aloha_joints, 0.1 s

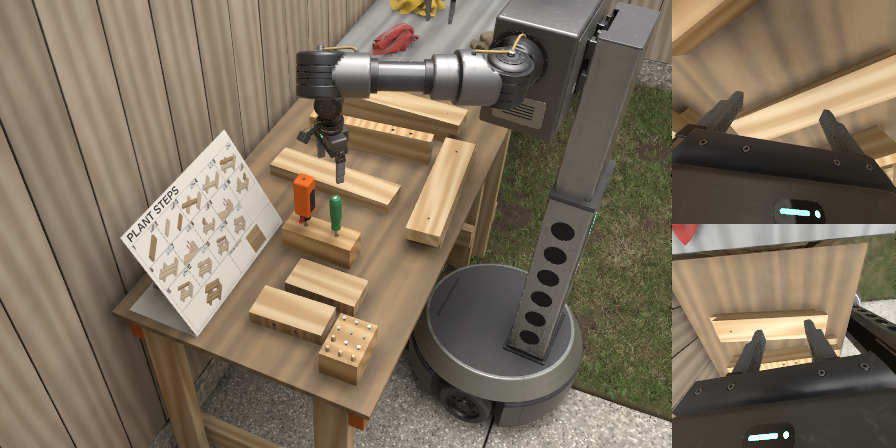R joints 118 44 -116 128 -74 13 68, 428 -291 313, 0 0 -100, -97 -23 0, 55. L joints 95 34 -123 106 -60 -4 35, 481 266 132, 0 0 -100, 81 -58 0, 107. Torso joints 803. Base. Camera -243 1530 1338, 35 -62 -70, -87 -49 0
[1.653, 0.586, -2.153, 1.858, -1.039, -0.078, 0.606, 0.97, 2.062, 0.762, -2.017, 2.231, -1.284, 0.219, 1.192, 0.50, 0.803, 0.000, 0.000, 0.000]

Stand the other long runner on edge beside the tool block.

[1.619, 0.532, -2.175, 1.864, -0.999, -0.119, 0.327, 0.97, 2.062, 0.763, -2.017, 2.231, -1.284, 0.219, 1.191, 0.50, 0.803, 0.000, 0.000, 0.000]
